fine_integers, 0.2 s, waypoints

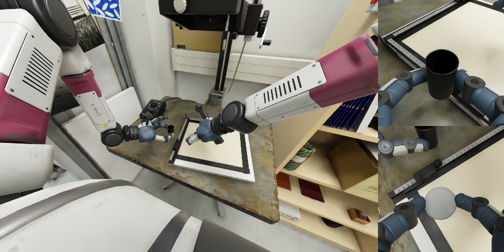R 485 164 133, 20 63 -75, 95 -32 -1, 29, tips 0 -25 144, 23 77 146, 0 22 146, -23 77 146. L 504 289 97, 74 -56 -38, -63 -77 -8, 23, tips 0 22 144, 23 -77 145, 0 -19 146, -23 -77 145. Camera 144 33 510, 69 30 -66, 40 -92 0
48536,16397,13262,-21128,-15126,-7921,2924,0,-2507,14448,2303,7734,14559,0,2187,14617,-2303,7734,14559,50371,28924,9656,22217,-8561,15337,2322,0,2156,14399,2303,-7731,14493,0,-1936,14602,-2303,-7731,14493

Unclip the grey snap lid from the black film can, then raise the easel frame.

46788,11605,11476,-22338,-14448,-7689,1424,0,-730,13831,2303,7781,14486,0,-410,13567,-2303,7782,14485,50067,31312,9356,22534,-8133,15531,843,0,-6,13543,2303,-7774,14492,0,1316,12949,-2303,-7774,14492
